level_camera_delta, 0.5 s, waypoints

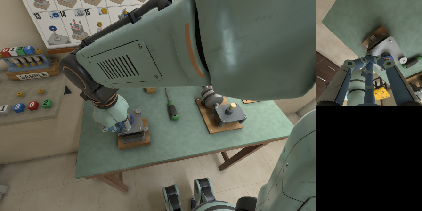R -127 430 220, 0 100 0, 85 0 52, 0, tips 0 -6 147, 6 4 147, -6 4 147. Base. Camera 571, 0 81 59, 100 0 0

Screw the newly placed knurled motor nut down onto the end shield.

R499500501500365500500t500510495i487492492m512492492 B501500500
